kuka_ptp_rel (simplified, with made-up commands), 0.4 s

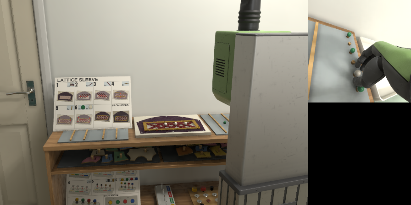R joints 15 27 92 -78 43, 547 -399 33, 2 -3 -100, 73 -68 4, 24, tips 15 27 124, 24 66 125, 6 66 125, -10 40 66. Torso joints 750. Base. Camera -721 524 548, 93 -26 -27, -27 -96 0

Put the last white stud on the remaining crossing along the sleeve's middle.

PTP_REL {A1 -0.02, A2 -0.05, A3 -0.21, A4 0.23, A5 0.00}
GRIP(16.7)
SET_thumb({thumb_x -0.1, thumb_y 4.6, thumb_z 0.0})
SET_index({index_x 0.0, index_y -5.2, index_z -0.2})
SET_middle({middle_x 0.0, middle_y -5.2, middle_z -0.1})
